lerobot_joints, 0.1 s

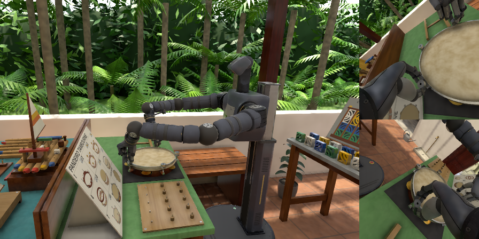R joints 79 23 -78 73 110 -77 -64, 547 -29 70, 0 -1 -100, -34 94 -1, 17, tips 15 30 124, 24 62 125, 6 61 125, -10 41 57, -22 41 52. L joints 82 30 -77 48 108 -68 -54, 694 201 71, 0 0 -100, -41 91 0, 18, tips 15 -30 124, 23 -63 125, 7 -63 125, -10 -43 56, -22 -41 51. Torso joints 607. Base. Camera 652 1300 581, -17 -95 -26, -99 17 4
{"right_j1.pos": 79.1, "right_j2.pos": 23.4, "right_j3.pos": -77.6, "right_j4.pos": 73.4, "right_j5.pos": 110.3, "right_j6.pos": -77.4, "right_j7.pos": -63.5, "right_grip.pos": 17, "right_thumb_x.pos": 15.2, "right_thumb_y.pos": 30.1, "right_thumb_z.pos": 124.1, "right_index_x.pos": 23.7, "right_index_y.pos": 62.1, "right_index_z.pos": 124.9, "right_middle_x.pos": 5.6, "right_middle_y.pos": 61.4, "right_middle_z.pos": 125.1, "right_ring_x.pos": -9.9, "right_ring_y.pos": 40.6, "right_ring_z.pos": 57.4, "right_little_x.pos": -21.7, "right_little_y.pos": 40.9, "right_little_z.pos": 52.3, "left_j1.pos": 81.7, "left_j2.pos": 30.3, "left_j3.pos": -77.4, "left_j4.pos": 48.4, "left_j5.pos": 108.3, "left_j6.pos": -67.8, "left_j7.pos": -54.3, "left_grip.pos": 18, "left_thumb_x.pos": 14.7, "left_thumb_y.pos": -30.4, "left_thumb_z.pos": 123.8, "left_index_x.pos": 23.3, "left_index_y.pos": -63.2, "left_index_z.pos": 125.3, "left_middle_x.pos": 6.5, "left_middle_y.pos": -62.9, "left_middle_z.pos": 124.6, "left_ring_x.pos": -10.0, "left_ring_y.pos": -43.0, "left_ring_z.pos": 55.7, "left_little_x.pos": -21.8, "left_little_y.pos": -41.5, "left_little_z.pos": 50.6, "t1.pos": 607.4, "forward.pos": 0.0, "left.pos": 0.0, "turn_left.pos": 0.0}

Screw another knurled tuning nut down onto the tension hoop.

{"right_j1.pos": 79.9, "right_j2.pos": 30.6, "right_j3.pos": -80.9, "right_j4.pos": 86.9, "right_j5.pos": 100.8, "right_j6.pos": -61.7, "right_j7.pos": -34.1, "right_grip.pos": 2, "right_thumb_x.pos": 16.2, "right_thumb_y.pos": 47.1, "right_thumb_z.pos": 119.1, "right_index_x.pos": 22.5, "right_index_y.pos": 54.9, "right_index_z.pos": 122.4, "right_middle_x.pos": 5.4, "right_middle_y.pos": 52.6, "right_middle_z.pos": 121.5, "right_ring_x.pos": -9.9, "right_ring_y.pos": 41.2, "right_ring_z.pos": 56.8, "right_little_x.pos": -21.5, "right_little_y.pos": 41.4, "right_little_z.pos": 51.4, "left_j1.pos": 81.8, "left_j2.pos": 30.2, "left_j3.pos": -77.3, "left_j4.pos": 48.1, "left_j5.pos": 108.3, "left_j6.pos": -68.0, "left_j7.pos": -54.4, "left_grip.pos": 3, "left_thumb_x.pos": 13.8, "left_thumb_y.pos": -39.9, "left_thumb_z.pos": 121.0, "left_index_x.pos": 22.5, "left_index_y.pos": -58.2, "left_index_z.pos": 123.9, "left_middle_x.pos": 6.4, "left_middle_y.pos": -59.5, "left_middle_z.pos": 123.5, "left_ring_x.pos": -10.2, "left_ring_y.pos": -43.2, "left_ring_z.pos": 55.6, "left_little_x.pos": -21.0, "left_little_y.pos": -40.6, "left_little_z.pos": 51.1, "t1.pos": 606.1, "forward.pos": 0.0, "left.pos": 0.0, "turn_left.pos": 0.0}
